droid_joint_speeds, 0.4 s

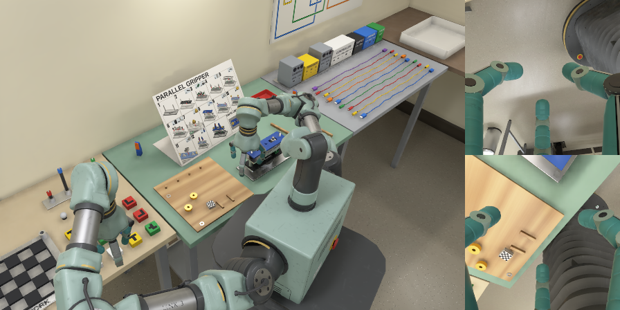R joints 76 59 -58 137 -135 141 34, 339 -270 131, 1 -1 -100, -98 20 -1, 91, tips 0 -58 147, 44 26 147, -45 26 147. L joints 140 61 -108 116 -105 131 -83, 354 321 299, 0 0 -100, 0 -100 0, 50, tips 0 33 147, 29 -16 147, -29 -17 146. Torso joints 282. Base. Camera -174 648 1130, 39 -63 -67, -84 -55 3

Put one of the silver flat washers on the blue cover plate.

[0.29, -0.70, -0.46, -0.84, -0.03, -0.33, -0.03, 0.58, 0.000, 0.027, -0.002, -0.030, -0.018, -0.032, 0.030, -0.019, -0.032, 0.00, 0.01, 0.00, 0.01, 0.00, 0.00, 0.01, 0.64, 0.000, 0.000, 0.000, 0.000, 0.000, 0.000, 0.000, 0.000, 0.000, 0.003, 0.000, 0.000, 0.000]
